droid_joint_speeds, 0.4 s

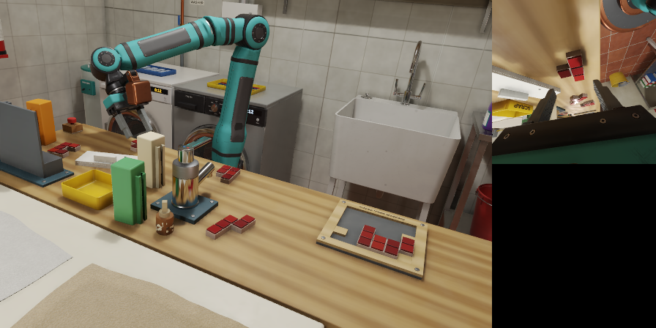R joints 39 -15 121 33 89 -116, 426 -153 58, 19 57 -80, -95 30 0, 71. Camera 1385 408 441, -89 -20 -40, -25 96 8

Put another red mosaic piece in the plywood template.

[-0.01, 0.03, 0.13, 0.01, -0.14, -0.08, 0.36]
